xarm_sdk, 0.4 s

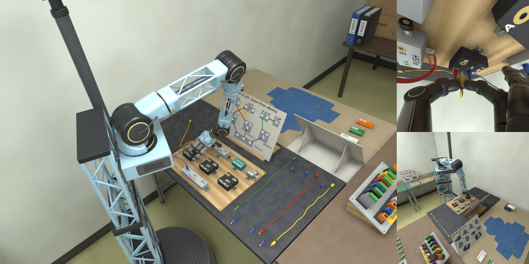R 386 373 97, -54 45 -71, -64 -76 1, 5, tips 0 -16 159, 30 95 176, 0 12 160, -30 94 177. Camera 99 -960 1393, 17 74 -66, 94 -32 -11
arm.set_servo_cartesian([385.7, 373.2, 97.3, 179.6, 44.6, -40.4])
arm.set_gripper_position(27)
arm.move_thumb(0.0, -16.5, 158.6)
arm.move_index(30.3, 94.7, 176.4)
arm.move_middle(0.0, 11.6, 160.4)
arm.move_ring(-30.3, 94.4, 176.6)

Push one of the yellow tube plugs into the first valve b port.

arm.set_servo_cartesian([385.8, 373.3, 89.0, 179.5, 44.5, -40.5])
arm.set_gripper_position(0)
arm.move_thumb(0.0, -9.4, 153.6)
arm.move_index(30.3, 93.2, 176.9)
arm.move_middle(0.0, 2.6, 155.4)
arm.move_ring(-30.3, 92.9, 177.1)
